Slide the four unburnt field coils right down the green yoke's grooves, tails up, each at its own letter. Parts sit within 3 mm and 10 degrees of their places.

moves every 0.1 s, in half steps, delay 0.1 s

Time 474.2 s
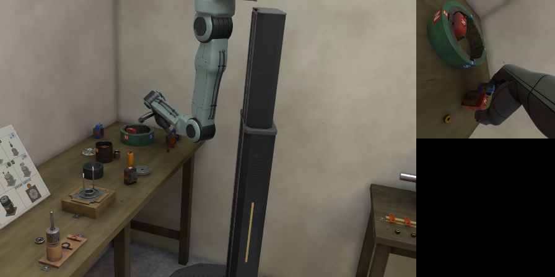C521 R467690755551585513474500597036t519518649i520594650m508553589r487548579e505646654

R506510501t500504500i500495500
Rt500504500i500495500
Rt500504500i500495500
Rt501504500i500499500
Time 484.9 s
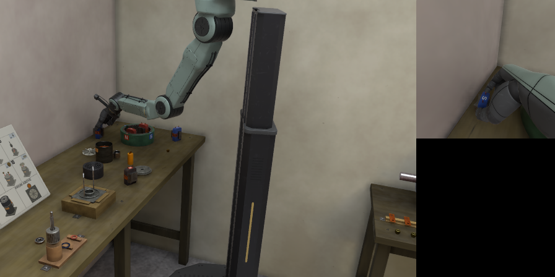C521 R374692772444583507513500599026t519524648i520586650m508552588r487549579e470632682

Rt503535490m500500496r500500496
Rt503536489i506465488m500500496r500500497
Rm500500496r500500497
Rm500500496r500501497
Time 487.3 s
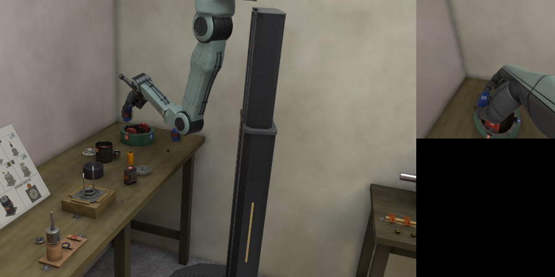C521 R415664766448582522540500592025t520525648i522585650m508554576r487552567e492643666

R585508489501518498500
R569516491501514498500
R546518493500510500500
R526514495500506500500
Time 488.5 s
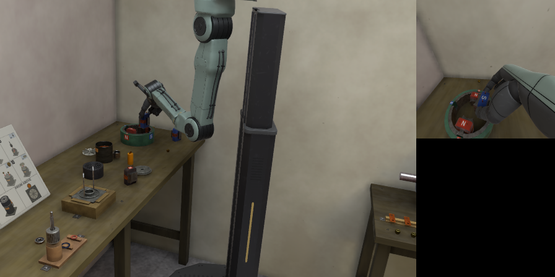C521 R435671764453583529552500585026t520525648i522585650m508554576r487552567e503646656

R504528498
R504526498501500498500
R505522496
R504514498
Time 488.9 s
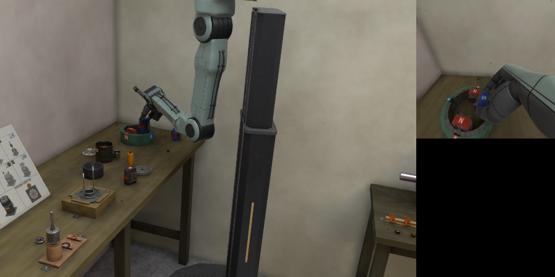C521 R435678764454584529552499585026t521525648i522585650m508554576r487552567e504646655

R503510499
R501508498
R501510498
R501514498
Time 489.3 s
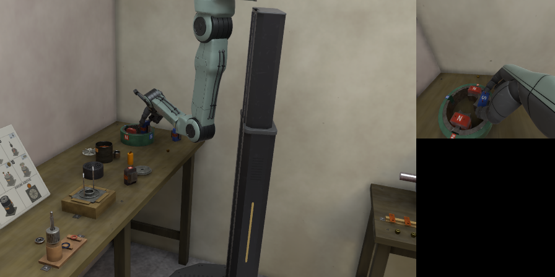C521 R435681764454584529552499585026t521525648i522585650m508554576r487552567e504646655

R501518498
R501520498
R501522498
R503518499
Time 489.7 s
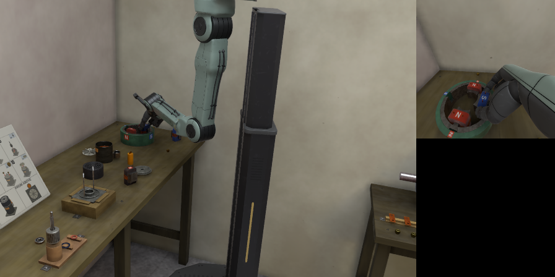C521 R435686764454584529552499585026t521525648i522585650m508554576r487552567e505646654

R500514500
R501510498t507536489
R501504498
hold
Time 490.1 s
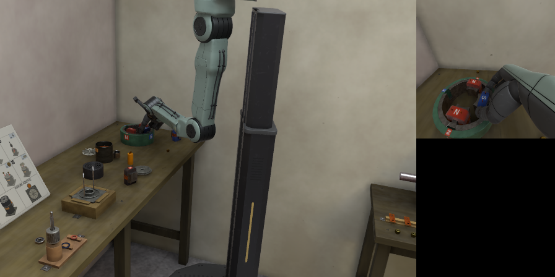C521 R435690764454584529552499585026t521525648i522585650m508554576r487552567e505646654

R501498498
hold
hold
R500498500t502519496i501482496
Rt499500500i500499500
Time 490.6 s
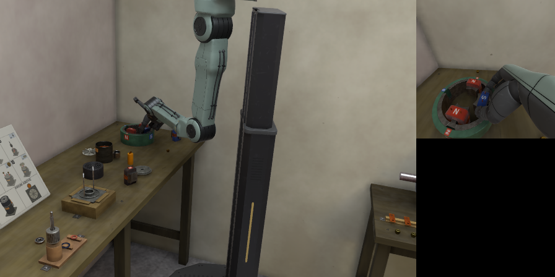C521 R436690764454584529552499585026t522525648i522585650m508554576r487552567e505646654

Rt500499500i500501500
R501496498
Rt501500500
R501496498i501501500
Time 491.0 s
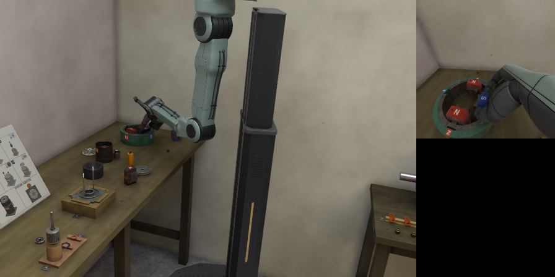C521 R435690764454584529552499585029t521523649i521587650m508554576r487552567e505646654

R500486500t500495500i500505500m500500501r500499501
R500474500t499492500i499510500m500499507r500498506
R503458502497500498500t498491500i498511500m500498509
R509450505495500492500t499492500i499510500m500499509r500499507
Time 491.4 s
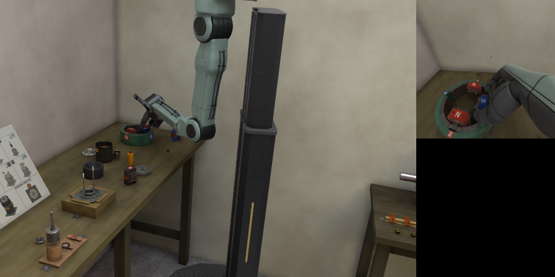C521 R436686764454584529552500585038t521517649i521595650m508553580r487550571e505646654

R515456514491502485500t499495500i499505500m500500506r500499506
R522468518485502479500m499501504r500499505
R524476522484502473500
R527482524481504470500
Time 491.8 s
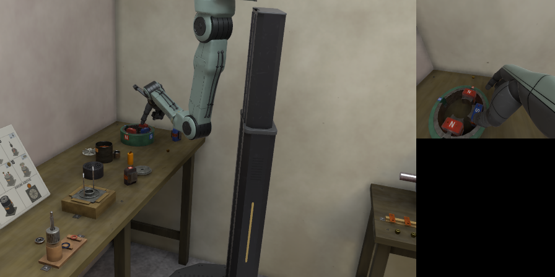C521 R440677767465591522553500585048t520510649i520602650m508552588r487548579e501645660

R531488526479504469500m500500501r500500501
R531492526479504469500
R531494526479504469500
R531496526478504467500
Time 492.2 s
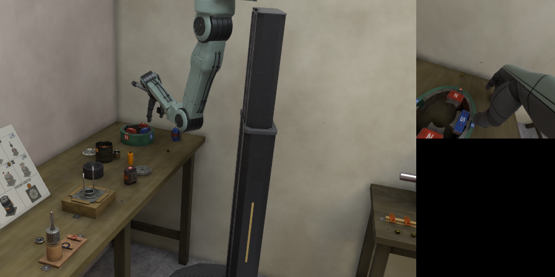C521 R448675772488599508556500583048t520510649i520602650m508552590r487548580e492642672

R531500526478504467500
R531500526479502469500
R531502526479502469500
R532506524478504470500
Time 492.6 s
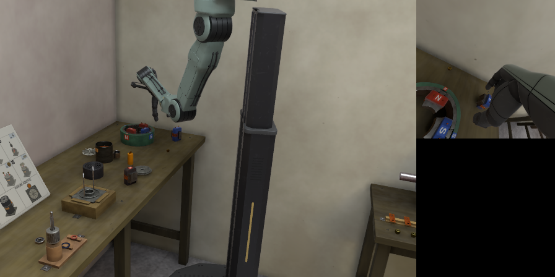C521 R456675777512599492558500582048t520510649i520602650m508552590r487548580e484636684

R532508524478504470500
R529510525478502470500
R526512523481502474500
R523514519485502479500
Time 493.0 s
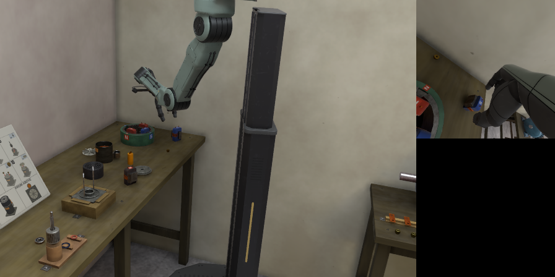C521 R464677782533591475560501580048t520510649i520602650m508552590r487548580e478628696

R516510512491502485500
R510506506495500490500
R505502503
R502500501500500500500
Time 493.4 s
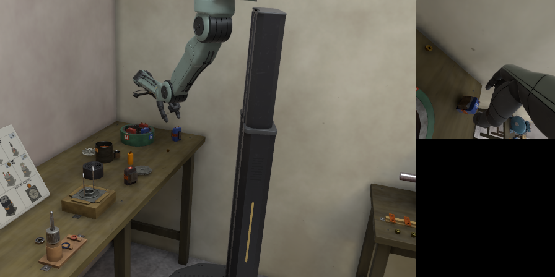C521 R467679784543585468561500579048t520510649i520602650m508552590r487548580e474622704

hold
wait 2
R498500499
R498502499
hold
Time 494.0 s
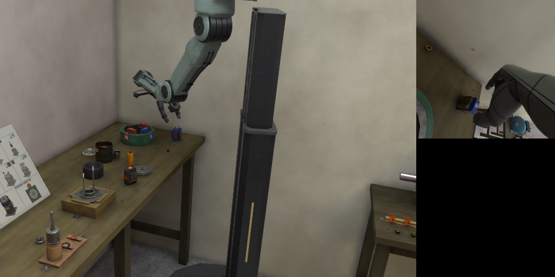C521 R467679784542585468561500579048t520510649i520602650m508552590r487548580e474622704

hold
hold
R505512496
R511526490t500502500i500499500
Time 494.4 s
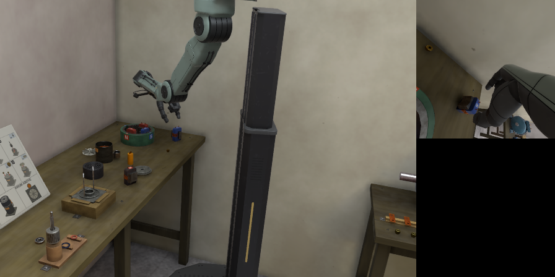C521 R467679784542585468561500579048t520510649i520602650m508552590r487548580e474622704

R515536488t500505500i500496500
R517536487t500505500
R517534487t500505500i500495500
R514528490t500504500i500495500
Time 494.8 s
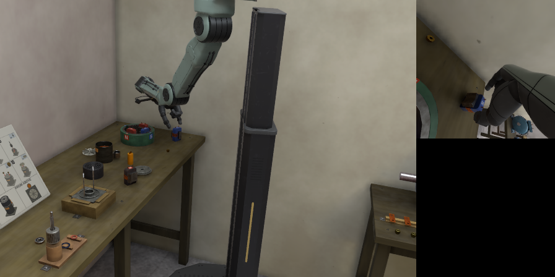C521 R471687781542585468561500579042t520515649i520598650m508552590r487548580e476624702

R510522492t500504500i500495500
R506518494t500504500i500495500
Rt500504500i500495500
R501502498t500504500i500495500
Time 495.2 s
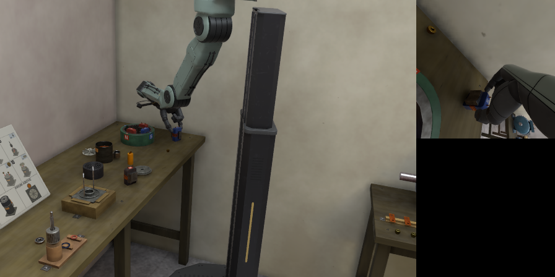C521 R472692780542585468561500579034t520520649i520592650m508552590r487548580e478626700

Rt500504500i500495500
Rt500504500i500495500
Rt500504500i500499500
Rt500500499i500498500
Rt501513498i502485497m500500498r500500498
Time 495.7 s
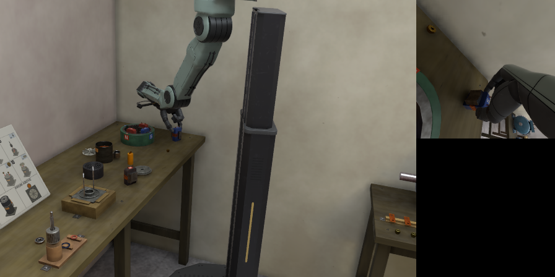C521 R473692780542585468561500579028t519524649i520589650m508552590r487548580e478626700

Rt502526493i504471492m500500496r500500496
Rt503536489i505463487
Ri505464488m500500496r500500496
R500496500t503536489i506464488m500500496r500500497
R500484500t503535489m500500496r500500497
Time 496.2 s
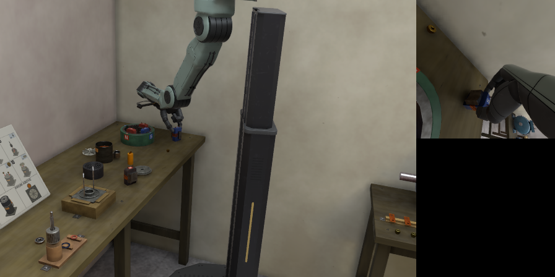C521 R473692780542585468561500579024t520526648i519586650m508552585r487548575e478626700

R498466499500498500500m500500496r500501497
R494442499500492500500
R488428497500482500500m500500496r500501497
R479426496500470500500
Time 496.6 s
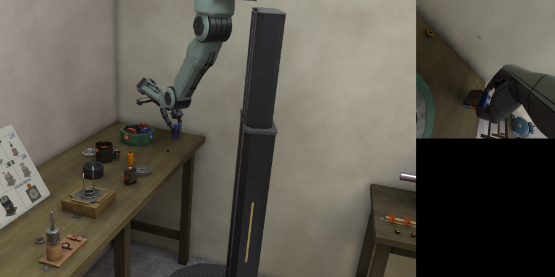C521 R472685780543585469559500581025t520526648i519586650m508553580r487549571e479628698

R471436494501458498500m500501497r500501497
R466452493501452498500
R466464493498448499500
R466472493498448499500r500501499
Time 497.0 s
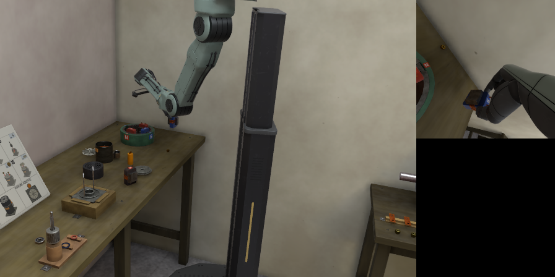C521 R466672779550585484532499595025t520526648i519586650m508553576r487550568e481633689

R468476492500448500500
R468482492500448500500
R468484492500448500500
R469486493502448501500
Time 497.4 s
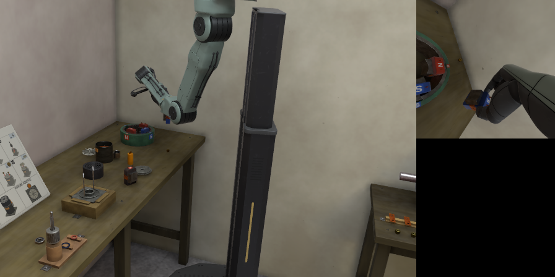C521 R459667779553585504492500600025t520526648i519586650m508554576r487551567e485638680

R469488493501448503500
R470492491499448502500
R472492492500448500500
R471494494500448500500
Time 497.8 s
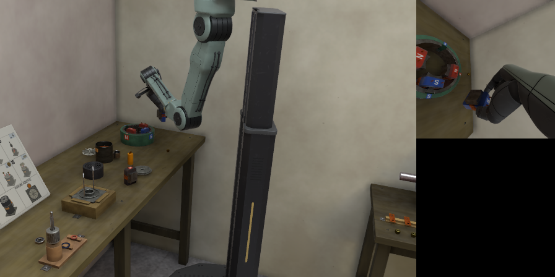C521 R452665778547585525453500588025t520526648i519586650m508554576r487551567e491641673

R473494495499448502500
R473496495499448502500
R473496495501448503500
R473496495501448503500t501535489
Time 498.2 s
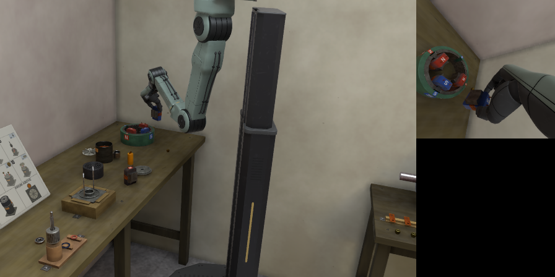C521 R446665778536585539425500567025t520526648i519586650m508554576r487551567e496643670

R473498495500448500500
R474498496500448500500
R473496498499448502500
R473496498497446501500
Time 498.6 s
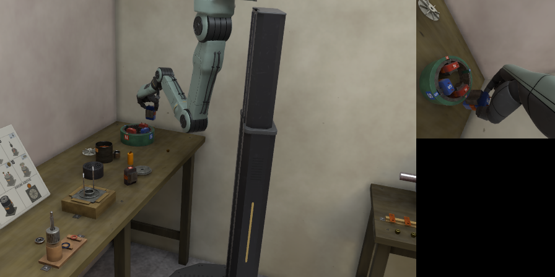C521 R438665777515584552404500527025t520526648i519586650m508554576r487551567e498643672

R473496498497446501500
R473498498499448502500
R473498498499448502500
R475496499498448499500
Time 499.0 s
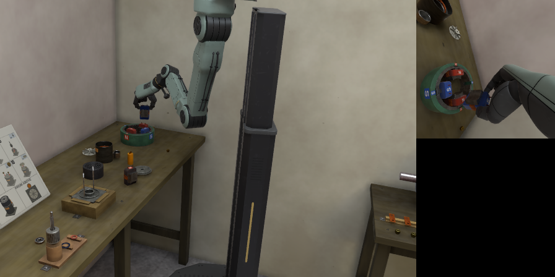C521 R431665777493585553401500487025t520526648i519586650m508554576r487551567e497640680

R474496500498448499500
R474498500499446502500
R474500500499446502500
R472504499498448499500
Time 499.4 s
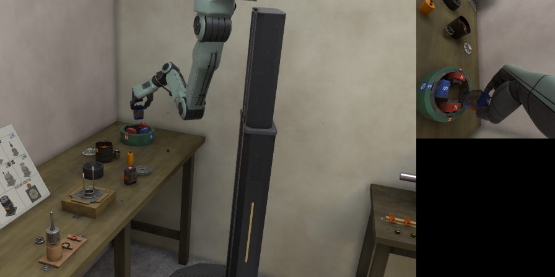C521 R424665777473585546414500449025t520526648i519586650m508554576r487551567e493635692

R474508500498450499500
R476510501500456500500
R481508500500466500500
R488506500500476500500
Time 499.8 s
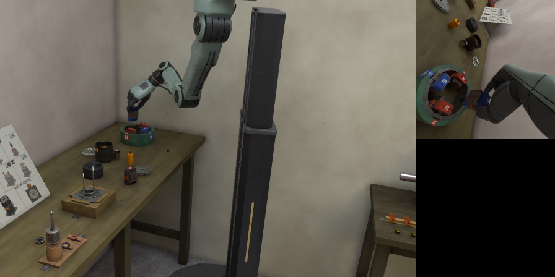C521 R417668776458585532439500420025t520526648i519586650m508554576r487551567e488626706

R494502499500484500500
hold
R501496498
hold
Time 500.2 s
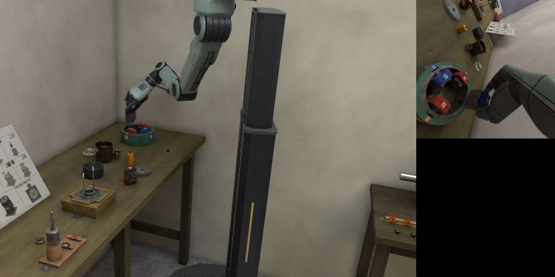C521 R415669776454585526450500413025t520526648i519586650m508554576r487551567e485621711

hold
hold
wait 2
Rt500535489i506463488
R504494498
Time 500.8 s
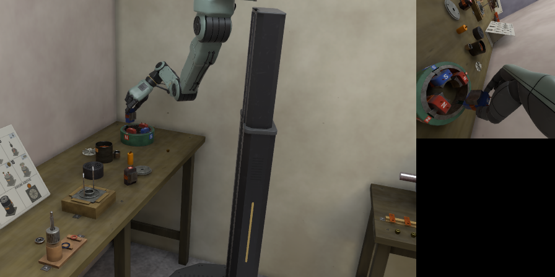C521 R415669776454585526450500413025t520526648i519586650m508554576r487551567e485621710

hold
hold
hold
R502502497502498501500
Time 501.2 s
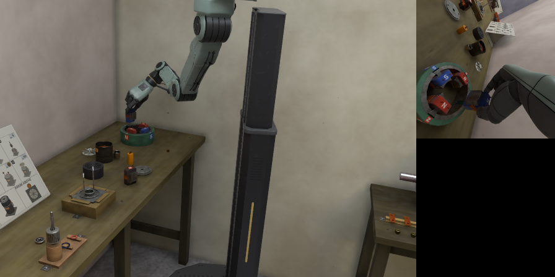C521 R415669776454585526450500413025t518526648i519586650m508554576r487551567e485621710

R503510495503498502500
R503520495503500502500
R504524498503500502500
R501528498
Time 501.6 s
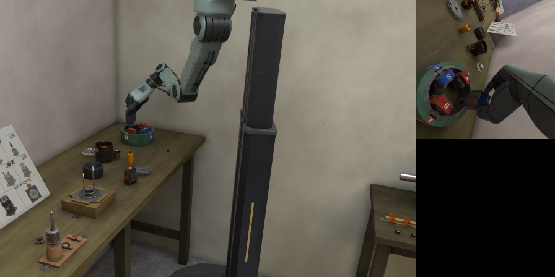C521 R415672776453584527451501413025t518526648i519586650m508554576r487551567e486622709

R501528498
R500520500
R500512500
R501508498
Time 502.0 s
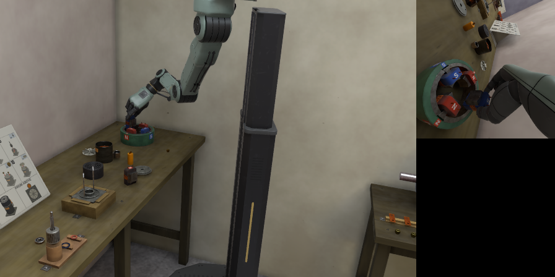C521 R415679776453584527451501413025t518526648i519586650m508554576r487551567e486622709

R501508498
R501512498
R501514498
R501518498
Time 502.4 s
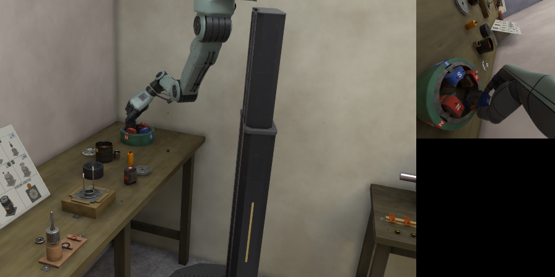C521 R415682776453584527451501413025t518526648i519586650m508554576r487551567e486622709

R501520498
R501520498t503535489
R503518499
R501514498
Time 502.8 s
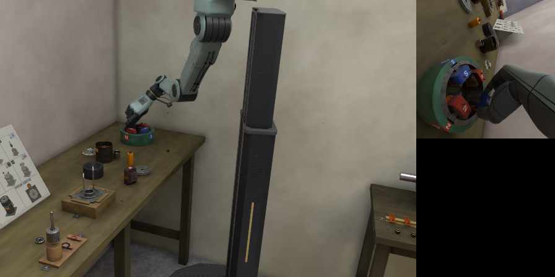C521 R415687776453584528451501413025t518526648i519586650m508554576r487551567e485622710

R501510498
R501506498
hold
R501498498
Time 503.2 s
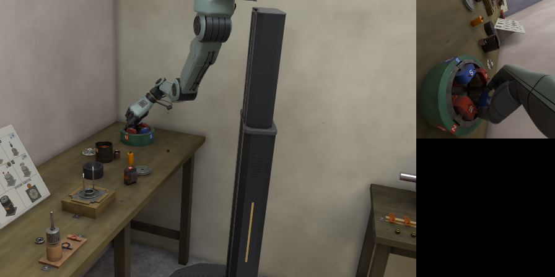C521 R415690776453584528451501413025t519526648i519586650m508554576r487551567e485621711

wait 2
R501498498t501519496i503481496
Rt500501500i500499500
R501496498t500499500i500501500
hold
Rt500500499
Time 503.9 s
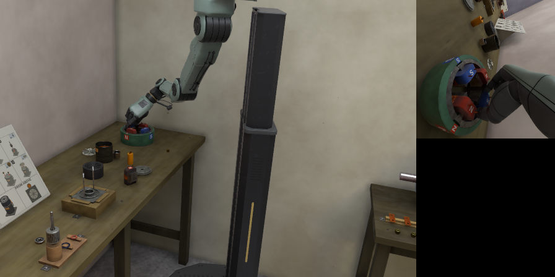C521 R415690776453584528451501413028t519524649i519588650m508554576r487551567e485621711

R500496500t500499500i500501500
R500486500t500496500i500504500m500500501r500500501
R501472498t500493500i500508499m500499506r500498506
R506456494t500491500i500509500m500500507r500497508
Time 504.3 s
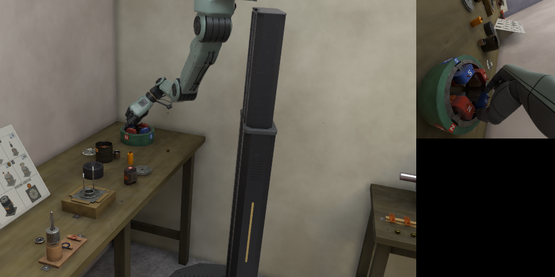C521 R415688776453584528451501413031t519522648i519590650m508554576r487551567e485621710

R510444487t501491500i500510500m500500507r500497508
R517444476i500506500m500500507r500499506
R528448463m500499506r500500504
R533450454502500501500
